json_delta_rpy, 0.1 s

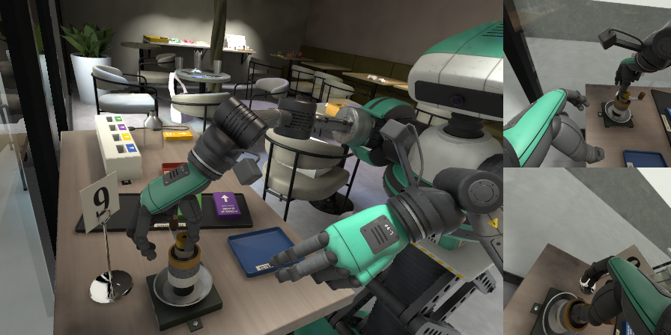R 723 -39 136, 0 1 -100, 99 -16 0, 41, tips 17 15 125, 24 71 126, 6 71 125, -10 39 64, -21 38 58. L 562 81 175, 19 -62 -76, -96 -29 0, 79, tips 15 0 124, 24 -94 125, 7 -93 125, -10 -40 66, -21 -39 60. Camera 811 326 460, -47 -77 -43, -88 47 12

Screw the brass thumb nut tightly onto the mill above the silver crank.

{"right": {"position": {"x": 0.6, "y": -7.2, "z": 0.4}, "grip": 0.34, "thumb": {"thumb_x": -0.1, "thumb_y": 1.0, "thumb_z": -0.4}, "ring": {"ring_x": 0.1, "ring_y": 0.7, "ring_z": 1.1}}, "left": {"position": {"x": 0.2, "y": 0.1, "z": 0.0}}}
